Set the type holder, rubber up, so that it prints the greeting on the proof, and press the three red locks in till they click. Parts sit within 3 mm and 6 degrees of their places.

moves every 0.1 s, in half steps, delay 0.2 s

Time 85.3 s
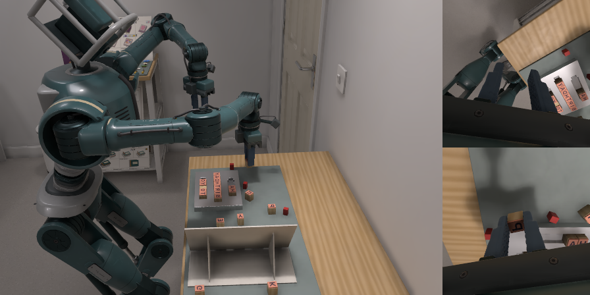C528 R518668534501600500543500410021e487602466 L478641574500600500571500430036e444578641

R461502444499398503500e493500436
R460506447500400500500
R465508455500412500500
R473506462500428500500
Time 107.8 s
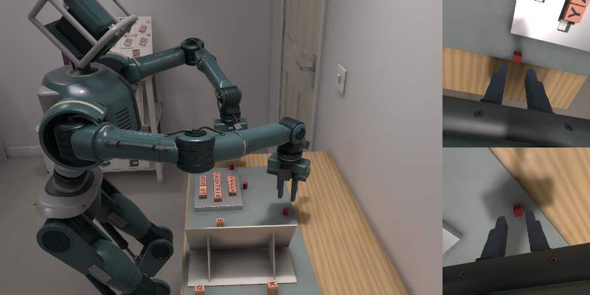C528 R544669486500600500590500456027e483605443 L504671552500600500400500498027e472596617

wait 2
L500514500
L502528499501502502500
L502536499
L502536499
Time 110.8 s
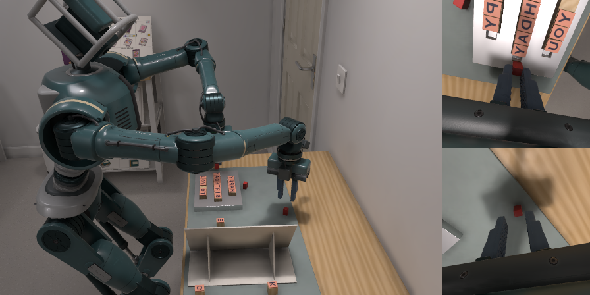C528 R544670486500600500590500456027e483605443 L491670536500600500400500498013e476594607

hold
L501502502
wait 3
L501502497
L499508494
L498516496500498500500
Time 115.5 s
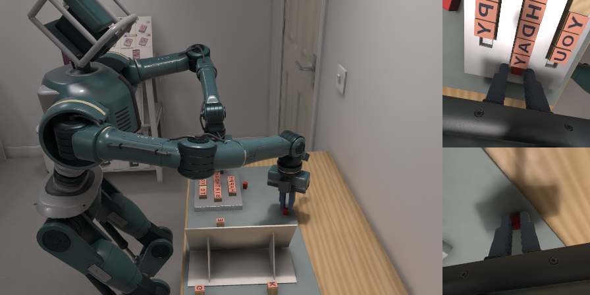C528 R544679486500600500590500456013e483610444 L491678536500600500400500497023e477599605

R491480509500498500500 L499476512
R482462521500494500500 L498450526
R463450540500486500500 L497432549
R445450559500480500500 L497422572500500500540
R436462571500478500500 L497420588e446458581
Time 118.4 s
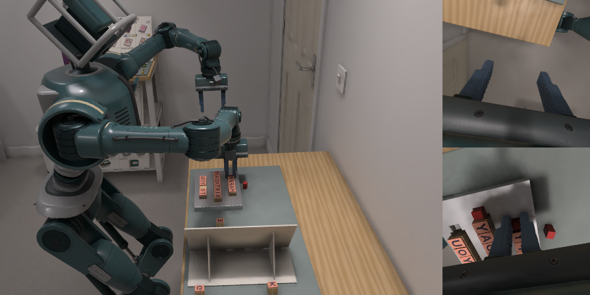C528 R504678529500600499600500503013e486607459 L489641580500600500400500497063e447586642

hold
R500516500
R500510500
R501506502
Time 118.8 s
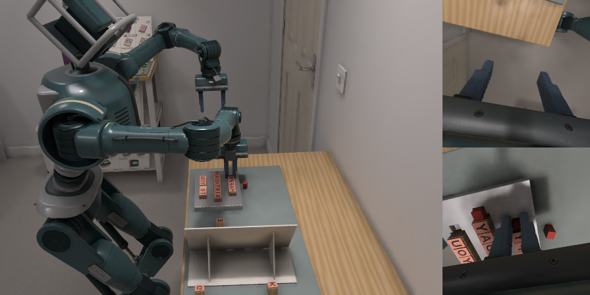C528 R504678529500600500600500503013e486607458 L489641580500600500400500497063e447586643

R501504502
hold
hold
R501502502500500500509
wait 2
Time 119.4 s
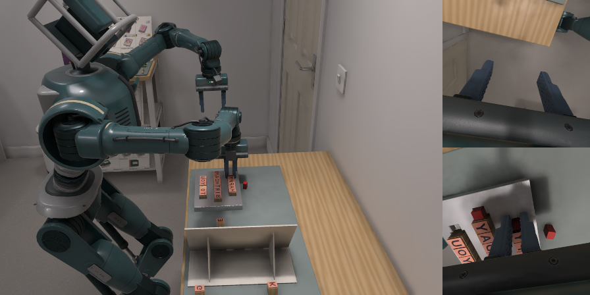C528 R504678529500600500600500503013e486607458 L489641580500600500400500497063e447586643

R500500500
R500498500
hold
R501496502
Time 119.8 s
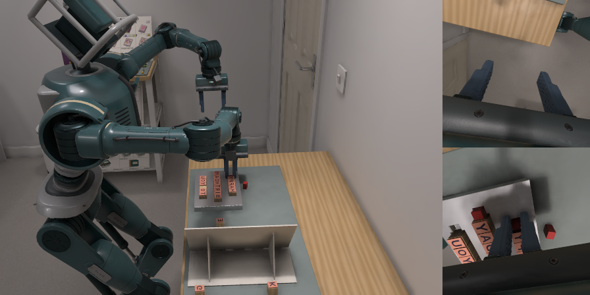C528 R504678529500600500600500503014e486607458 L489641581500600500400500497063e447586643

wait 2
R500496500500500500510
hold
R500498500
hold
R502490499500506500500
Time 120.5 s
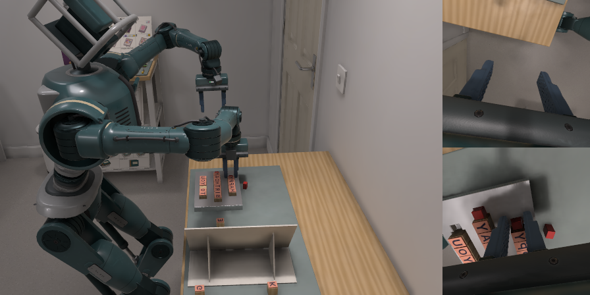C528 R504677529500600500600500503024e486606458 L489641581500600500400500497063e447586643

R502466499500518500500
R509444500500540500500
R518434504500566500500
R529432507500584500500
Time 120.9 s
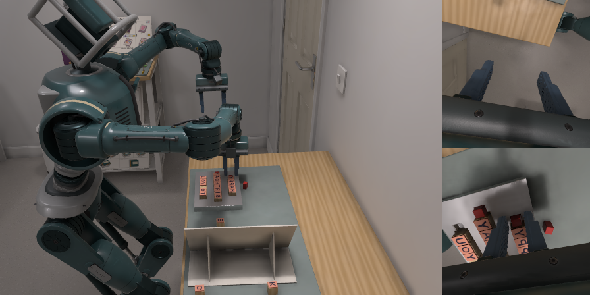C528 R505672529500600500600500493024e486603458 L489641581500600500400500497063e447586643

R540434511500596500500
R548454504498600501500e498470522
R555480493500604500500
R542514477500602500500
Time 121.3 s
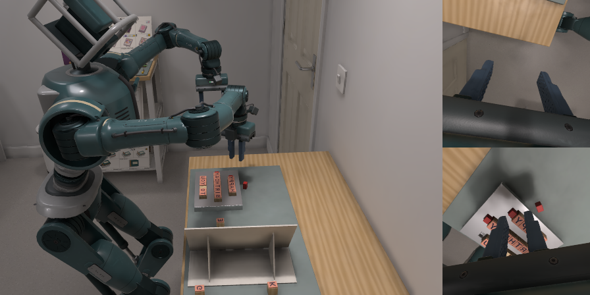C528 R512658531500600500574500433024e486596461 L489641581500600500400500497063e447586643

R517542459500604500500
R496550454500596500500
R487548459500582500500
R489536472500560500500
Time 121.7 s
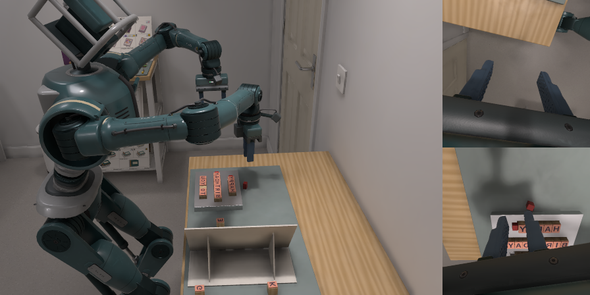C528 R518662524500600500506500400024e486598457 L489641581500600500400500497063e447586643

R494522485500536500500
R497510495500518500500
hold
R500502500
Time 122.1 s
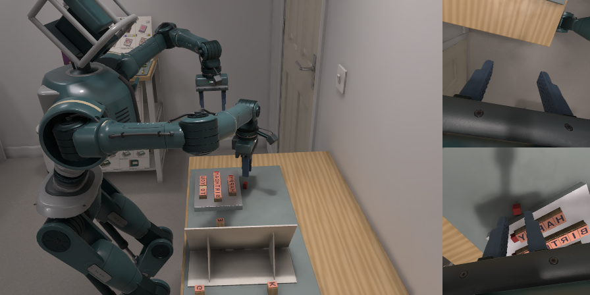C528 R517669519500600501467501406024e485599453 L489641581500600500400500497063e447586643

hold
hold
R501514502
R501530502
R501538502
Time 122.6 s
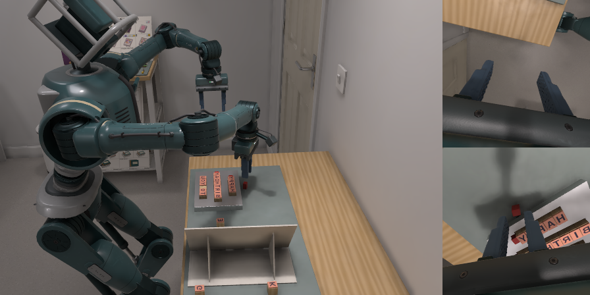C528 R517670519500600501466501406024e485600453 L489641581500600500400500497063e447586643

R501536502
R500528500
R499520498500500500476
hold
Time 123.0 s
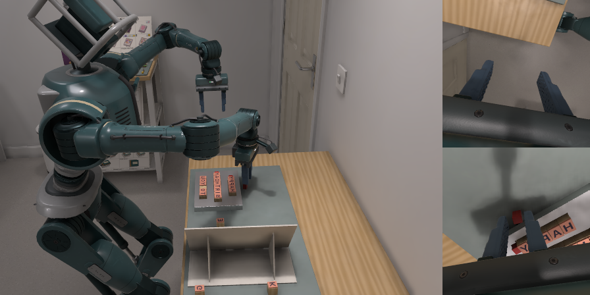C528 R517677519500600500466500406024e486604454 L489641581500600500400500497063e447586643

R500502500
hold
R501496502500498500500
R498476508500488500500 L501496506
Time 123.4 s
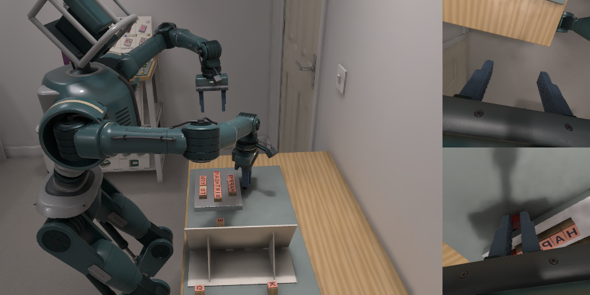C528 R517679519500600500466500406013e486605454 L489641581500600500400500497063e447586643

R493454517500472500500 L500494516
R485440535500448500500 L497496529
R475434552500424500500e502462538 L498502535
R457444555499410498500e501468536 L499504528
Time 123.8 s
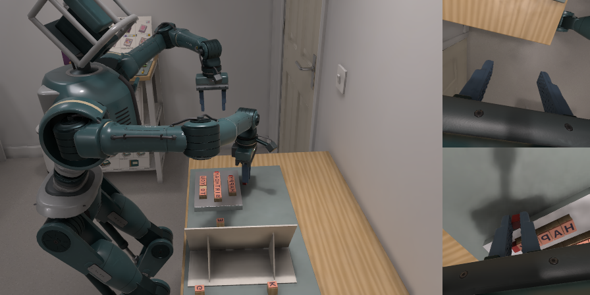C528 R516672522500600500481500402013e486601456 L489640583500600500400500497063e444587644

R440460548500402500500e501482527 L500504516
R428478527500400500500
R420494507500398500500
R415510493501398502500 L500502500
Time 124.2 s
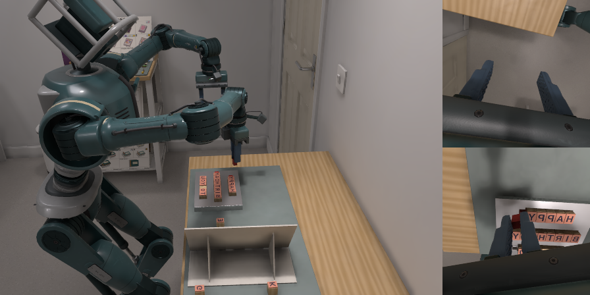C528 R505661533500600500549500413013e486596461 L489641588500600500400500497063e441588646

R418522487501400502500
R432528487501410502500
R449530489500428500500
R468524495500454500500
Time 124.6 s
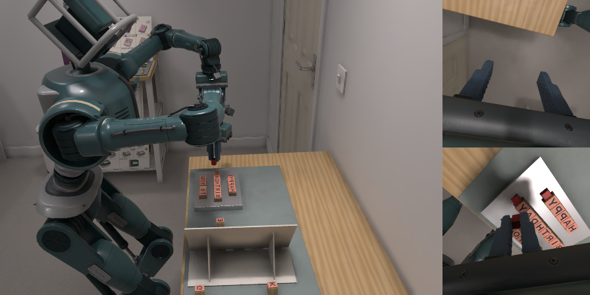C528 R487664531501600500596500472013e486598457 L489641588500600500400500497063e442588646

R486514499500476500500
R496508500498490501500
hold
hold
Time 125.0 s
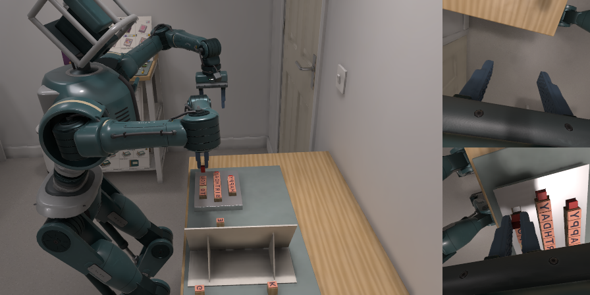C528 R481669530500600500600500503013e486600457 L489641588500600500400500497063e442588646

hold
R500514500
R499530498
R499534498
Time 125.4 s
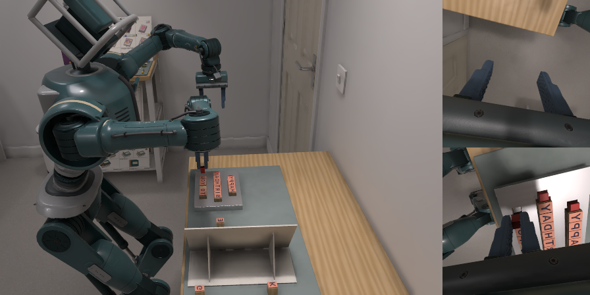C528 R481669530500600499600500503013e486601457 L489641588500600500400500497063e442588646

R500530500502500499500
R500526500
R500520500
R500518500
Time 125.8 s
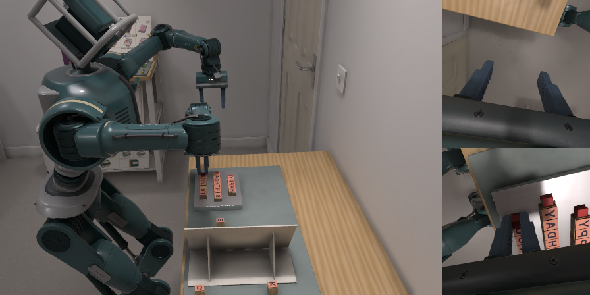C528 R481676530500600500600500503013e486604458 L489641588500600500400500497063e442588646

R500520500 L500500500
R500522500
R499524498
hold
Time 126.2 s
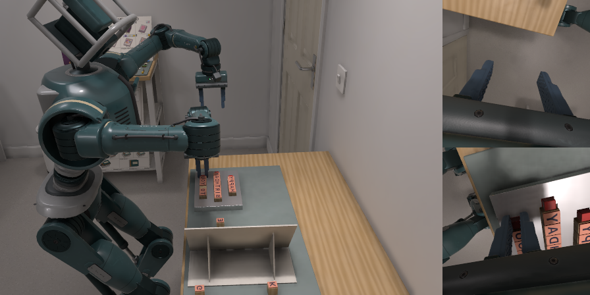C528 R481678530501600500600499503013e486605458 L488641588500600500400500497063e442588646

hold
R499518498
R499512498
R499508498
R499506498
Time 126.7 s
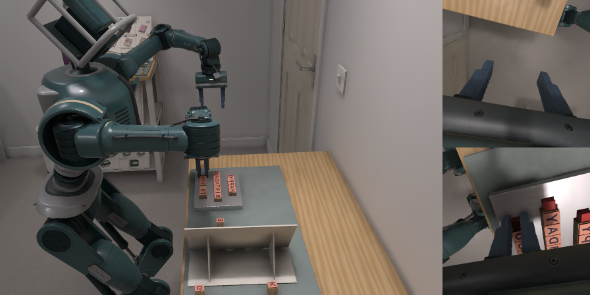C528 R481678530501600500600499503013e486605458 L488641588500600500400500497063e442589646

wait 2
R499504498501500502509
R499502498
hold
R499500498
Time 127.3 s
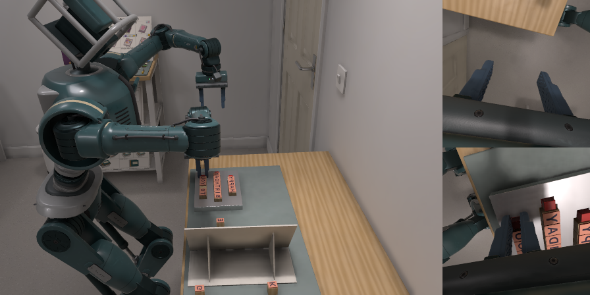C528 R481678530500600501600500503013e486605457 L489641588500600500400500497063e441588646

R499498498
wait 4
R499496498498500501510
hold
hold
hold
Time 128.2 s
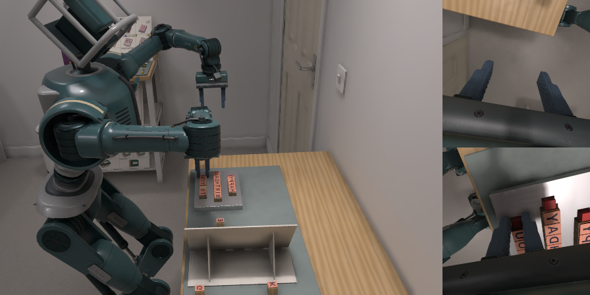C528 R481677530500600500600500503024e486605457 L489641588500600500400500497063e442588646

R501492502
R501480502
R498468501e499476498
R493460499500496500500
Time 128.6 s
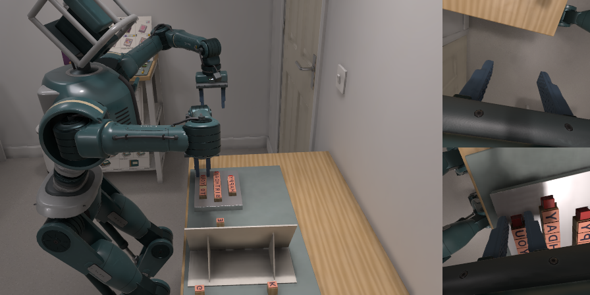C528 R481675530500600500600500503024e486604457 L489641588500600500400500497063e442588646

R483448502500490500540
R471430504500486500500
R452416508500482500500
R437410509500478500500
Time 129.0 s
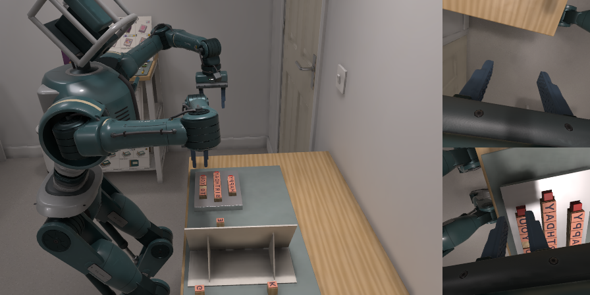C528 R477663531500600500600500509035e486597457 L489641588500600500400500497063e442588646

R429428511500478500500
R426454510500482500500
R438480508498486501500
R466500505498492501500
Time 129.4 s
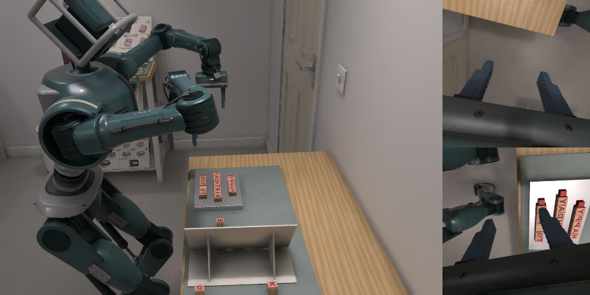C528 R462648533500600501597499525064e484588461 L489641588500600500400500497063e442588646

R486506503
hold
R498502501
hold
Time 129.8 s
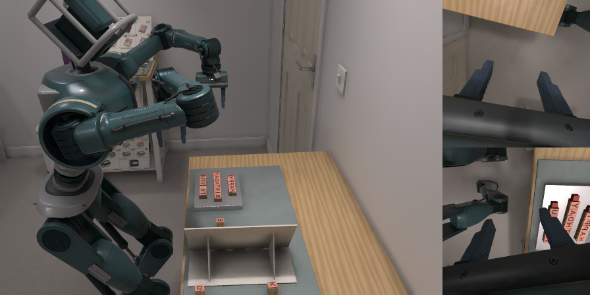C528 R457648533500600500596500528064e484587464 L489641588500600500400500497063e442588646

hold
hold
hold
hold
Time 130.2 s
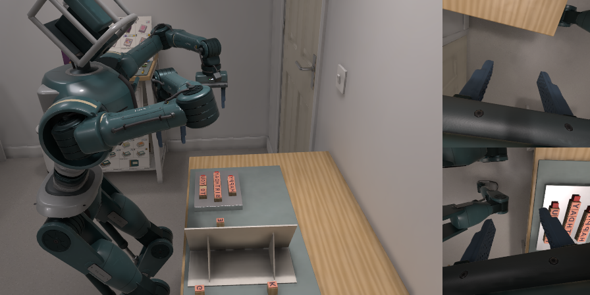C528 R457648534500600500596500528064e484587464 L489641588500600500400500497063e442588646

hold
hold
hold
hold
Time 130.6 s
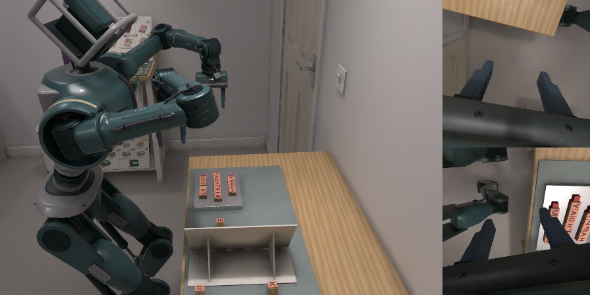C528 R457648534500600500596500528064e484587464 L489641588500600500400500497063e442588646

done
